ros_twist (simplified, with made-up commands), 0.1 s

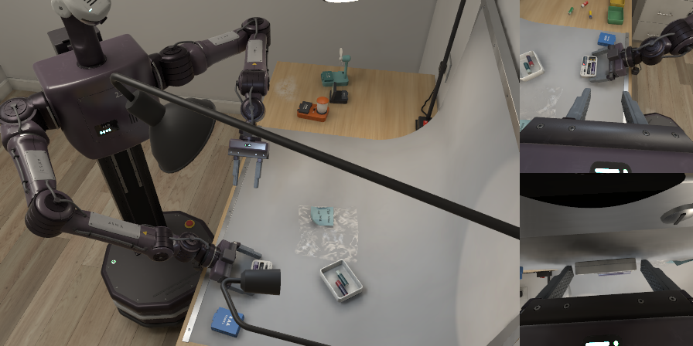R 604 154 17, 58 66 -47, -75 66 0, 110. L 442 239 205, 52 -48 -71, -68 -73 0, 50. Camera 1202 -149 1131, -60 34 -72, 53 84 -4

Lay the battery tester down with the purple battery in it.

right_twist: {linear: {x: -0.033, y: -0.039, z: 0.132}, angular: {x: 0.00, y: 0.00, z: 0.00}}
right_gripper: {position: 0.110}
left_twist: {linear: {x: 0.001, y: -0.001, z: 0.000}, angular: {x: 0.00, y: 0.00, z: 0.00}}
left_gripper: {position: 0.050}
